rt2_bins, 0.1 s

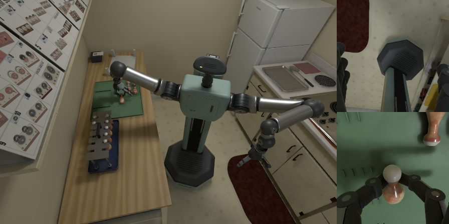R -74 -701 52, -2 4 -100, -41 91 4, 8, tips 0 -14 145, 23 92 137, 0 12 146, -23 92 137. L 354 340 131, 0 1 -100, 48 -88 -1, 126, tips 0 76 145, 23 -74 147, 0 -74 147, -23 -74 147. Base. Camera 953 -29 1106, -66 -16 -74, -24 97 1

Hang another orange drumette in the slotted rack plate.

0 128 128 133 128 128 128 255 128 128 128 128 128 128 128 128 129 128 128 128 128 128 128 128 128 128 0 128 128 128 128 128 128 128 128 128 128 128 128 128 128 128
